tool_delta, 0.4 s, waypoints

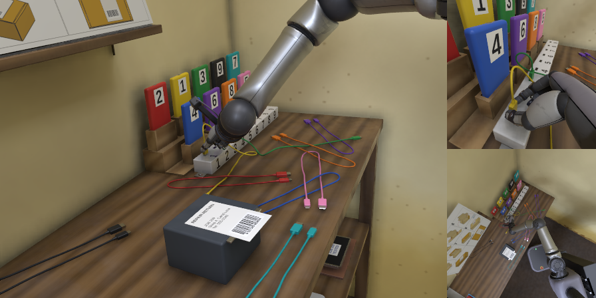R -67 363 914, -64 70 32, 45 1 89, 6, tips 13 26 105, 13 52 106, 6 36 62, -8 34 56. Base. Camera 419, -3 38 93, 100 8 0

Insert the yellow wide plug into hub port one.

R500500500500500500494t501513496i502488496m500500497r500500497 B500500500
